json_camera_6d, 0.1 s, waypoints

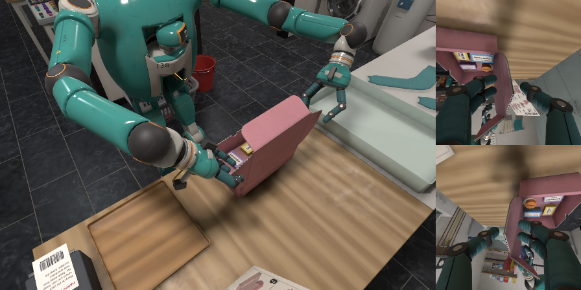R 38 64 588, 66 29 69, -48 -55 68, 31, tips 0 -24 144, 12 24 146, -12 23 146. L 292 -89 726, -35 92 17, 76 38 -53, 39, tips 0 29 145, 12 -27 147, -12 -28 146. Base. Camera 1480, -2 -66 -75
{"right": {"position": [0.038, 0.064, 0.588], "rotation": [-0.580, 0.782, 0.225, -0.478, -0.552, 0.683], "gripper": 0.031, "thumb": [0.000, -0.024, 0.144], "index": [0.012, 0.024, 0.146], "middle": [-0.012, 0.023, 0.146]}, "left": {"position": [0.292, -0.089, 0.726], "rotation": [0.555, 0.054, 0.830, 0.755, 0.385, -0.530], "gripper": 0.039, "thumb": [0.000, 0.029, 0.145], "index": [0.012, -0.027, 0.147], "middle": [-0.012, -0.028, 0.146]}, "base": [0.000, 0.000, 0.000]}

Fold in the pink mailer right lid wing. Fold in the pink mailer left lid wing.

{"right": {"position": [0.046, 0.069, 0.595], "rotation": [-0.587, 0.779, 0.222, -0.480, -0.555, 0.679], "gripper": 0.040, "thumb": [0.000, -0.029, 0.145], "index": [0.012, 0.028, 0.147], "middle": [-0.012, 0.028, 0.147]}, "left": {"position": [0.291, -0.087, 0.726], "rotation": [0.554, 0.058, 0.830, 0.755, 0.385, -0.531], "gripper": 0.038, "thumb": [0.000, 0.028, 0.145], "index": [0.012, -0.028, 0.147], "middle": [-0.012, -0.027, 0.146]}, "base": [0.001, 0.000, 0.000]}
